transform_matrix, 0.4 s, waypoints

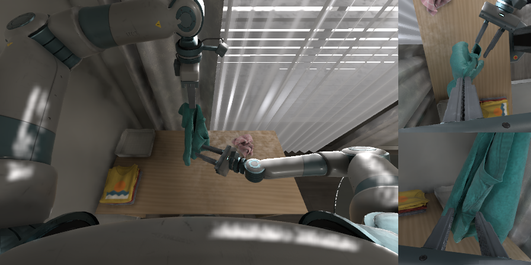R 436 -10 1066, 51 79 -34, 84 -54 0, 42. L 503 23 1314, 1 0 -100, -100 0 -1, 3. Base. Head 0 54. Camera 129 -1 1657, 58 0 -82, 0 -100 0
right matrix: 0.186 0.841 0.508 0.436 0.286 -0.541 0.791 -0.010 0.940 -0.001 -0.341 1.066; gripper: 0.042
left matrix: 0.000 -1.000 0.005 0.503 -1.000 0.000 0.002 0.023 -0.002 -0.005 -1.000 1.314; gripper: 0.003
base: 0.000 0.000 0.000
head: -0.002 0.951

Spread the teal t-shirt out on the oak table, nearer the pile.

right matrix: 0.187 0.842 0.507 0.443 0.293 -0.540 0.789 -0.007 0.938 0.001 -0.348 1.064; gripper: 0.020
left matrix: -0.001 -1.000 0.005 0.503 -1.000 0.001 0.002 0.023 -0.002 -0.005 -1.000 1.314; gripper: 0.002
